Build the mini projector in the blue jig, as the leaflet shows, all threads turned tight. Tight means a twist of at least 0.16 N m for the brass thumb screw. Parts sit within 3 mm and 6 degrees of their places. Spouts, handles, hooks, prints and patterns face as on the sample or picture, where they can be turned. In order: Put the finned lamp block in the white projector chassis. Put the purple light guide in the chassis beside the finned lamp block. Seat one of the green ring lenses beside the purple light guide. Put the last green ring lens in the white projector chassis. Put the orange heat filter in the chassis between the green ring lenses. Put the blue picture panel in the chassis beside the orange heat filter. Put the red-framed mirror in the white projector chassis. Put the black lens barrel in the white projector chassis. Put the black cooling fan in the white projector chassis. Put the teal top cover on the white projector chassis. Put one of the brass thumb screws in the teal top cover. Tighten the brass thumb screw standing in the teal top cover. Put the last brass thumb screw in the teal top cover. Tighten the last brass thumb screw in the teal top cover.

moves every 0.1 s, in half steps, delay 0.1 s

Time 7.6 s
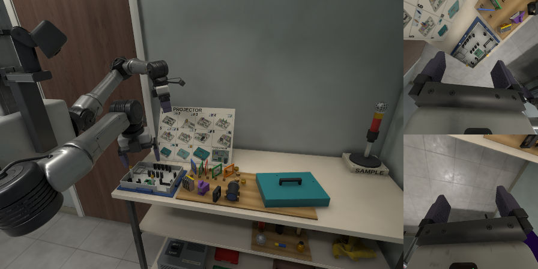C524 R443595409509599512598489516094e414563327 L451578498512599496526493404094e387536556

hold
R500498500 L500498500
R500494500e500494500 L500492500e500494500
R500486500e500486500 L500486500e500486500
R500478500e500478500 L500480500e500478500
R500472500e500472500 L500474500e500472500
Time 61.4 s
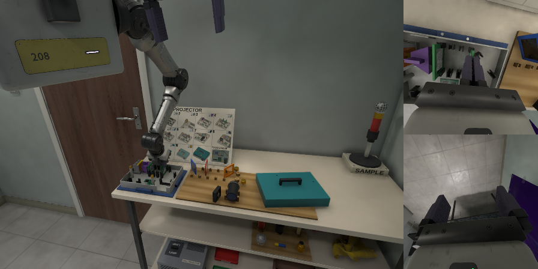C524 R491500353513599508597489477094e433468288 L444644483511590543597500475002e463546516

hold
hold
hold
L500494500
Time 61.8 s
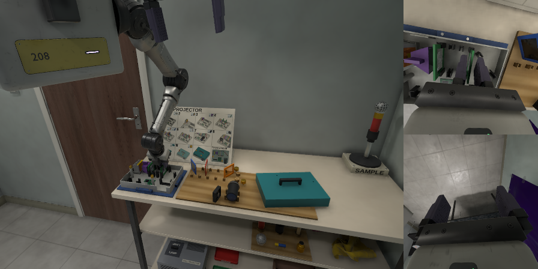C524 R491500353513599508597489477094e433468288 L444644483511590543597500475018e463546516

L500480500
L506464500500502500500
L518446497500504500500
L543448493500510500500
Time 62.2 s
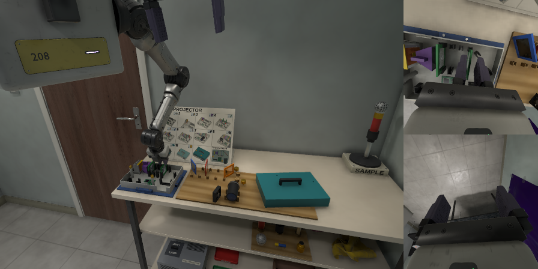C524 R491500353513599508597489477094e433468288 L445637483512590543597500474018e466541519

L573466489502518499500
L596484482502522499500
L605492481500524500500
L607492482500526500500
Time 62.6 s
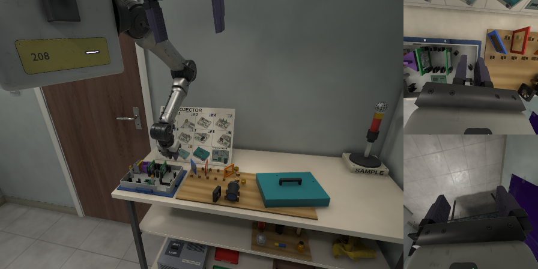C524 R491500353513599508597489477094e433468288 L464632480518589541591500460018e476536518

L605492483502526499500
L603494482502524499500
L603494482500524500500
L605494481500526500500
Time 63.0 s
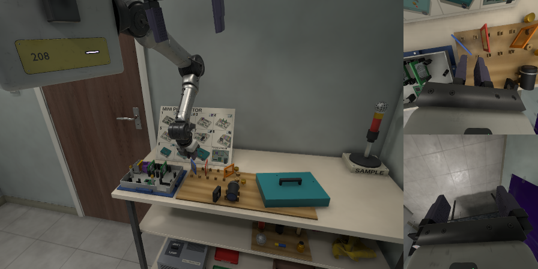C524 R491500353513599508597489477094e433468288 L483630476525589538584500445018e483533517

L605494481499526498500
L604494479499524498500
L603494482500524500500
L594502488502522499500
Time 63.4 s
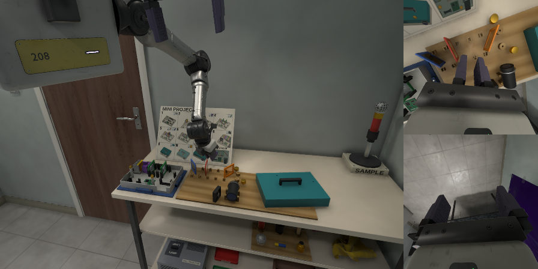C524 R491500353513599508597489477094e433468288 L509629472533589532570500429018e491529514

L575520498502516499500
L551534503500510500500
L529534508
L514522507
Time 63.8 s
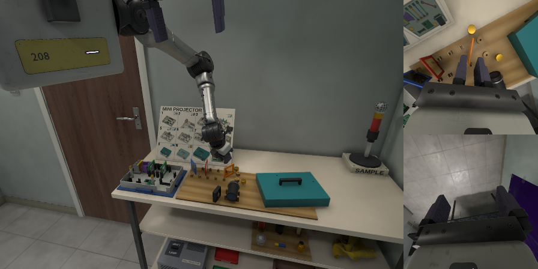C524 R491500353513599508597489477094e433468288 L521634472535589530564501423018e493532510

L504510505
hold
L498500501
hold
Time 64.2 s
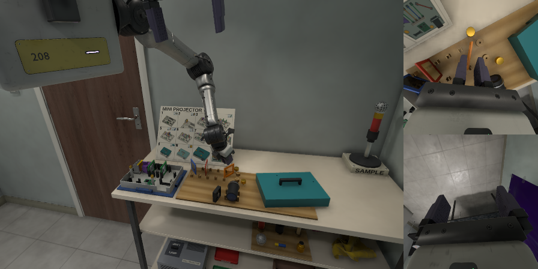C524 R491500353513599508597489477094e433468288 L522636473535589530564500423018e492532510

hold
L500500500
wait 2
L503512503
L509524507
L513532510501502502500
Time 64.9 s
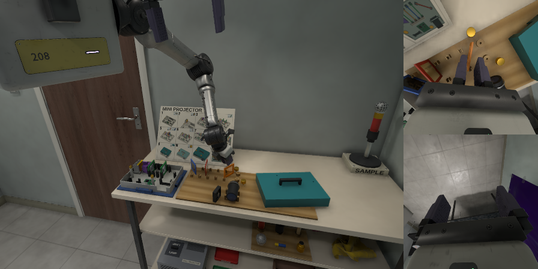C524 R491500353513599508597489477094e433468288 L522638473535589530564500423018e492534509

L513534512
L513530510
L509522505
L506510504
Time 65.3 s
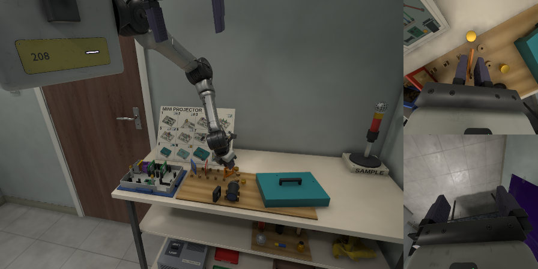C524 R491500353513599508597489477094e433468288 L525645475535589530563501423018e491538507

hold
L500500500
hold
L499500498500500500482
L500500500
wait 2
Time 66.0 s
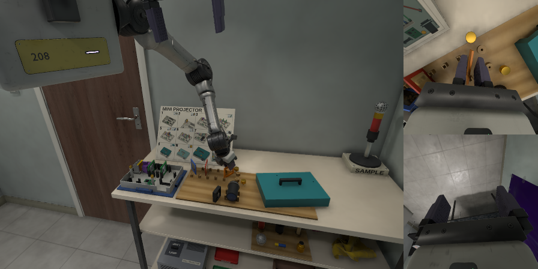C524 R491500353513599508597489477094e433468288 L525645476535589530563501423013e491538506

hold
hold
L500498500
L500484500
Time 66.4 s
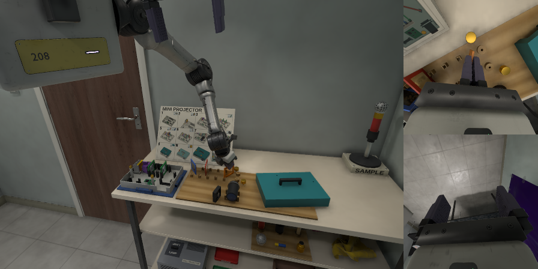C524 R491500353513599508597489477094e433468288 L525645476535589530563501423002e491538507

L500466500
L498442501
L492428501500498500500
L467428505500492500500
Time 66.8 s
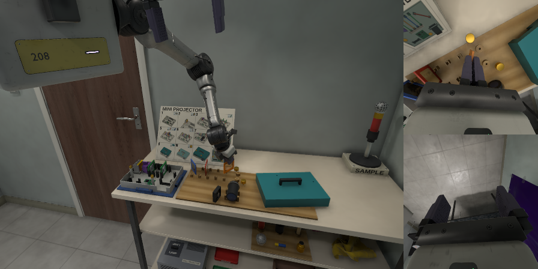C524 R491500353513599508597489477094e433468288 L524634476535589530564501423002e493529511

L438440508500488500500
L411464510500484500500
L395488513500480500500
L389502513500478500500
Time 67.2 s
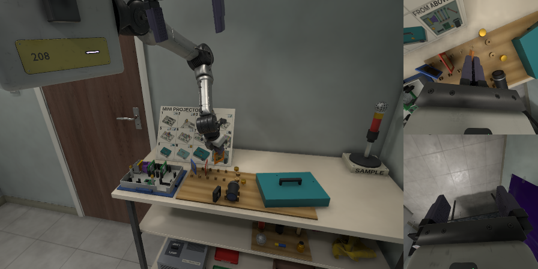C524 R491500353513599508597489477094e433468288 L508625478532589534572501431002e492523517

L387504514500478500500e480512508
L388502516500478500500
L389502513500476500500
L389504513500476500500
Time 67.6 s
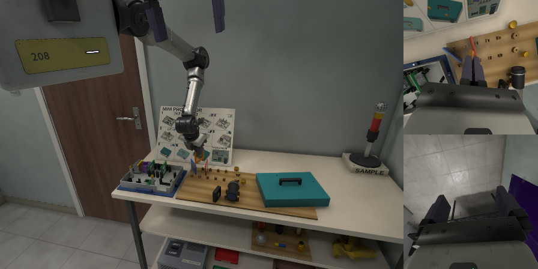C524 R491500353513599508597489477094e433468288 L483625481526589538583500444002e486527519

L389504513500478500500
L389502513500480500500
L389502513500478500500
L389502513500478500500
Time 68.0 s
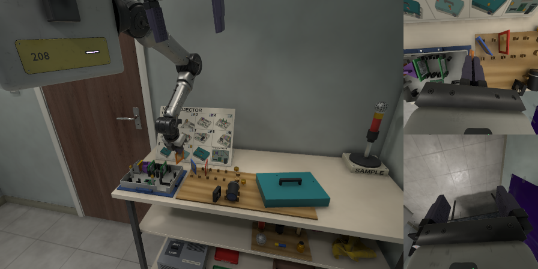C524 R491500353513599508597489477094e433468288 L459626483519589542591500458002e477532521

L389502513500478500500
L395504513500480500500
L405508511500482500500
L438522508501488502500
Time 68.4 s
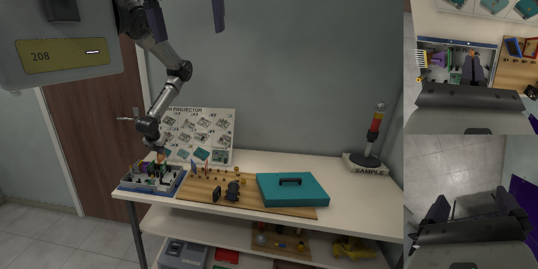C524 R491500353513599508597490477094e433468288 L437627486513589544596499473002e465538522

L471536503
L496534500500498500500
L499522498
L500510500
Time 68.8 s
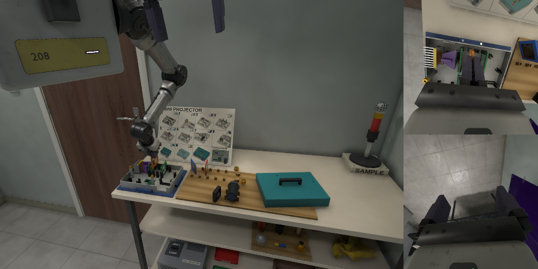C524 R491500353513599508597489477094e433468288 L433633486512589545597500475002e461542520

L500504500
hold
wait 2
L500502500
L500506500
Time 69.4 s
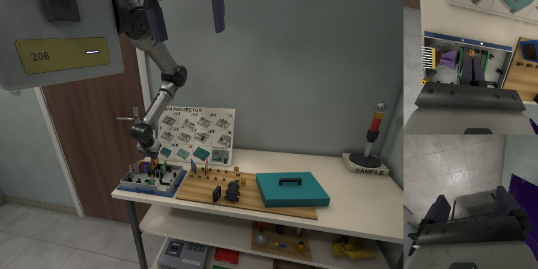C524 R491500353513599508597489477094e433468288 L433634486512589545597500475002e461542520

L500510500498500501500
L499512498
L499512498
L500512500
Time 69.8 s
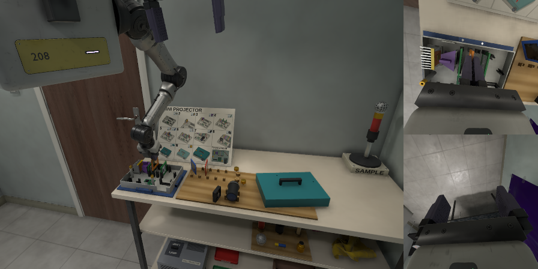C524 R491500353513599508597489477094e433468288 L433636486511589544597500475002e460543519

L501510502
L500510500
L500512500
L500512500
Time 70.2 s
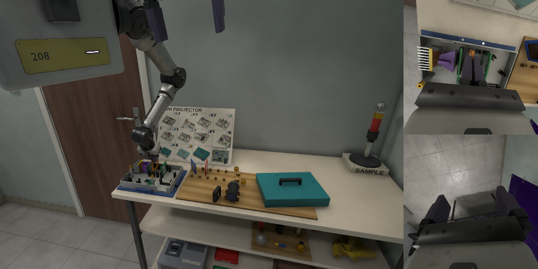C524 R491500353513599508597489477094e433468288 L433639486511589544597500475002e460544519

L500510500
L500510500
L500512500
L500512500
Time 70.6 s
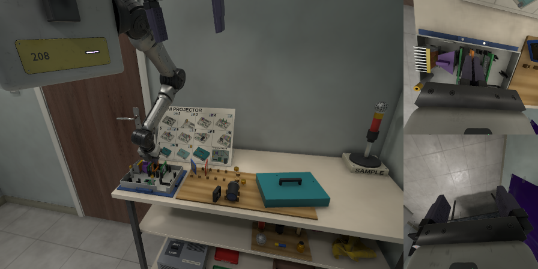C524 R491500353513599508597489477094e433468288 L433641486511589544597500475002e459545518

L500510500
L502510499
L502512499
L500508500
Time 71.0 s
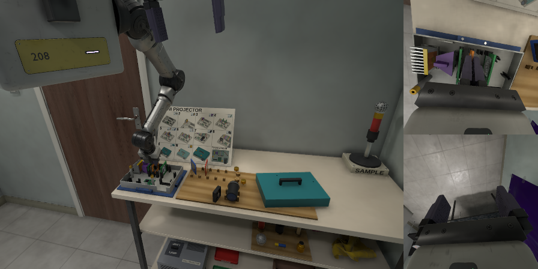C524 R491500353513599508597489477094e433468288 L433644486511589544597500475002e458547517

hold
hold
L500500500500500500510
L500500500500500500509
hold
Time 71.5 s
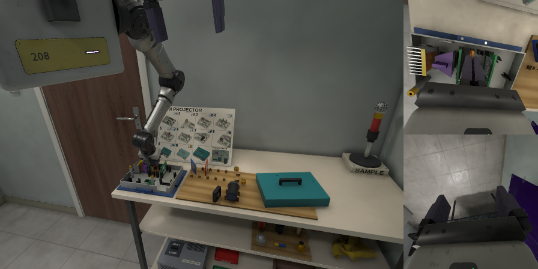C524 R491500353513599508597489477094e433468288 L433644486511589544597500475002e458547517

hold
L500494500
L500482500
L504466500500498500500
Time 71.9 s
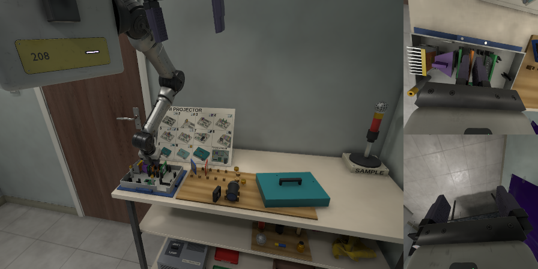C524 R491500353513599508597489477094e433468288 L433643486511589544597500475011e459546517

L514448498500494500500
L535446496500486500500
L564462493500476500500
L588478492500468500500
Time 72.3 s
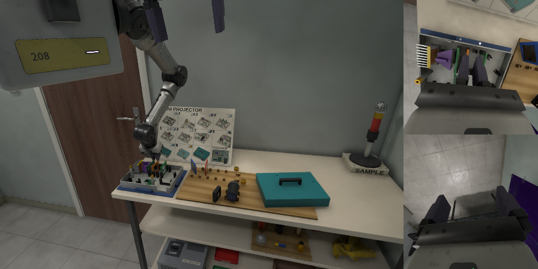C524 R491500353513599508597489477094e433468288 L438633486508589545598500483011e465539521

L596488491498466501500
L595490489498466501500
L595490489498464501500
L595490489499464498500
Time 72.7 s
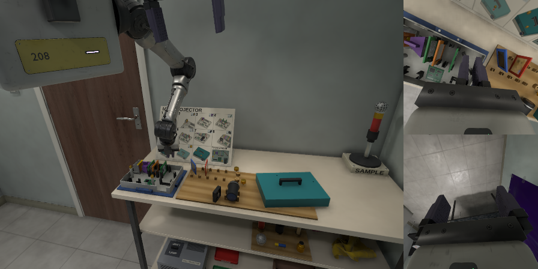C524 R491500353513599508597489477094e433468288 L456631484498590544600500505011e474534521

L595492489499464498500
L583500492498468501500
L566518503498474501500
L541532511500482500500
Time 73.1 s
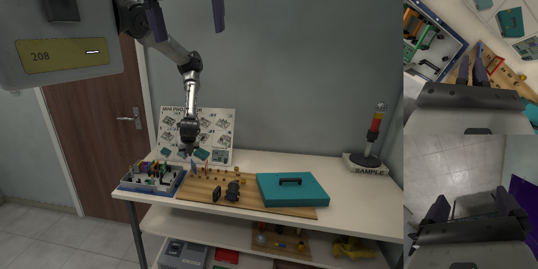C524 R491500353513599508597489477094e433468288 L476629482486590542595500530011e481530520

L514534514
L502524510
L498512505
hold
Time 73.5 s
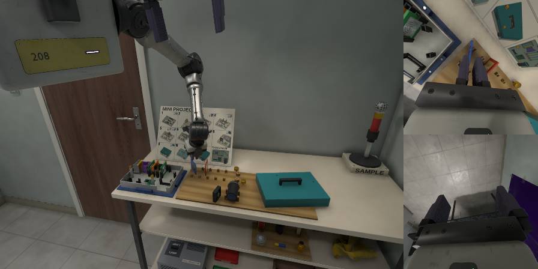C524 R491500353513599508597489477094e433468288 L481636484483590540592501538011e481532518

hold
hold
hold
L498510505499500498507
L494522511
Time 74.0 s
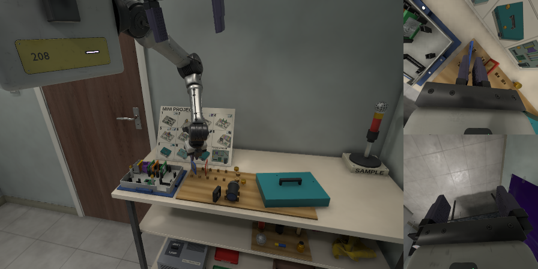C524 R491500353513599508597489477094e433468288 L481637485484590540593500538011e480533518

L491532515
L493534516e494516491
L495530513
L497520510
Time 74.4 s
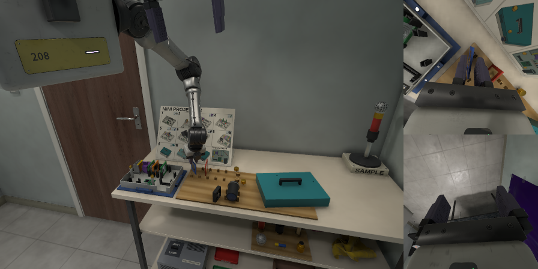C524 R491500353513599508597489477094e433468288 L479643487484590540593500538018e479535517

L498510505
hold
hold
L499500498500498500482
hold
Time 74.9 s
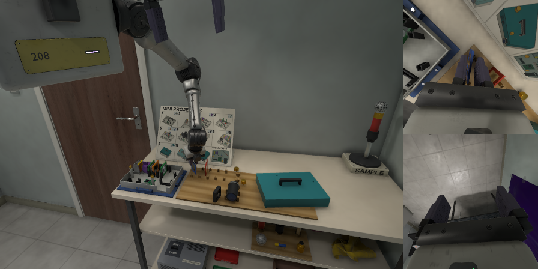C524 R491500353513599508597489477094e433468288 L479645488484590540593500538018e478537517

hold
hold
hold
hold
